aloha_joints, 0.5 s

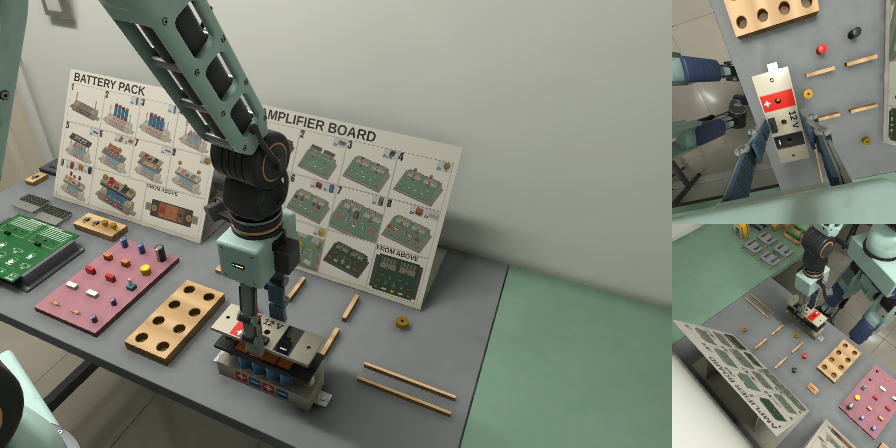R joints -6 21 4 131 -3 28 -97, 377 64 121, 0 0 -100, 94 34 0, 53. Torso joints 394. Base. Camera 81 -350 675, 58 55 -59, 70 -72 2
[-0.112, 0.361, 0.075, 2.293, -0.049, 0.489, -1.692, 0.38, 0.394, 0.000, 0.000, 0.000]

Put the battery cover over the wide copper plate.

[-0.118, 0.365, 0.070, 2.294, -0.055, 0.492, -1.685, 0.32, 0.394, 0.000, 0.000, 0.000]
